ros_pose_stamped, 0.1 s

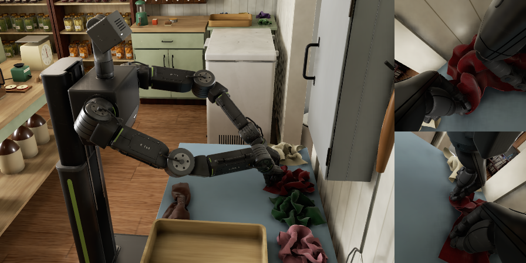R 659 -1 779, 0 0 -100, 59 81 0, 0, tips 13 35 105, 20 43 106, 5 43 105, -8 34 55, -18 33 50. L 671 99 774, -1 0 -100, -98 -17 1, 0, tips 13 -41 104, 20 -40 105, 5 -39 105, -8 -34 50, -18 -34 45. Base. Camera 561 -1253 1675, -13 87 -47, 99 13 -3
right_pose: {position: {x: 0.6591, y: -0.0005, z: 0.7789}, orientation: {x: 0.310, y: 0.951, z: 0.001, w: 0.001}}
right_gripper: {position: 0.0000}
right_thumb: {thumb_x: 0.0131, thumb_y: 0.0349, thumb_z: 0.1052}
right_index: {index_x: 0.0205, index_y: 0.0434, index_z: 0.1057}
right_middle: {middle_x: 0.0054, middle_y: 0.0433, middle_z: 0.1050}
right_ring: {ring_x: -0.0079, ring_y: 0.0336, ring_z: 0.0551}
right_little: {little_x: -0.0180, little_y: 0.0327, little_z: 0.0499}
left_pose: {position: {x: 0.6715, y: 0.0988, z: 0.7738}, orientation: {x: 0.766, y: -0.643, z: -0.003, w: 0.001}}
left_gripper: {position: 0.0000}
left_thumb: {thumb_x: 0.0130, thumb_y: -0.0407, thumb_z: 0.1043}
left_index: {index_x: 0.0202, index_y: -0.0396, index_z: 0.1046}
left_middle: {middle_x: 0.0053, middle_y: -0.0394, middle_z: 0.1053}
left_ring: {ring_x: -0.0080, ring_y: -0.0336, ring_z: 0.0500}
left_little: {little_x: -0.0178, little_y: -0.0336, little_z: 0.0451}
base: {forward: 0.0000, left: 0.0000, turn_left: 0.000}

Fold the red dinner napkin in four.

right_pose: {position: {x: 0.6563, y: -0.0036, z: 0.7902}, orientation: {x: 0.320, y: 0.947, z: 0.007, w: 0.003}}
right_gripper: {position: 0.0020}
right_thumb: {thumb_x: 0.0126, thumb_y: 0.0322, thumb_z: 0.1041}
right_index: {index_x: 0.0200, index_y: 0.0463, index_z: 0.1051}
right_middle: {middle_x: 0.0053, middle_y: 0.0470, middle_z: 0.1051}
right_ring: {ring_x: -0.0079, ring_y: 0.0337, ring_z: 0.0558}
right_little: {little_x: -0.0180, little_y: 0.0327, little_z: 0.0505}
left_pose: {position: {x: 0.6713, y: 0.0989, z: 0.7738}, orientation: {x: 0.766, y: -0.643, z: -0.003, w: 0.001}}
left_gripper: {position: 0.0001}
left_thumb: {thumb_x: 0.0153, thumb_y: -0.0612, thumb_z: 0.0951}
left_index: {index_x: 0.0165, index_y: -0.0299, index_z: 0.0998}
left_middle: {middle_x: 0.0037, middle_y: -0.0290, middle_z: 0.0993}
left_ring: {ring_x: -0.0081, ring_y: -0.0336, ring_z: 0.0486}
left_little: {little_x: -0.0177, little_y: -0.0334, little_z: 0.0438}
